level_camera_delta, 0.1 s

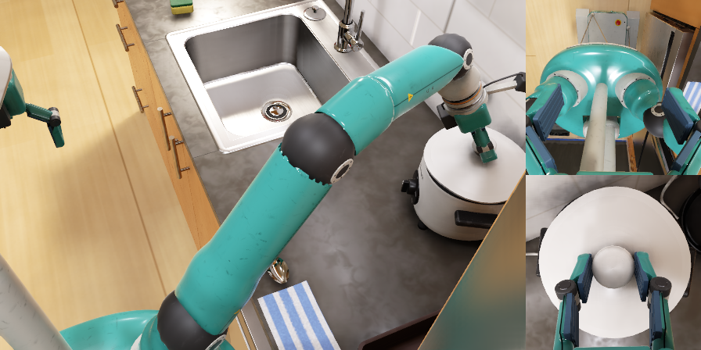R 401 710 652, 51 86 2, 3 0 -100, 42. L -347 562 501, 0 100 0, 93 0 38, 96. Camera 906, 0 77 63, 100 0 0

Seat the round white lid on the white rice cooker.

R500500500500500500511 L500500500
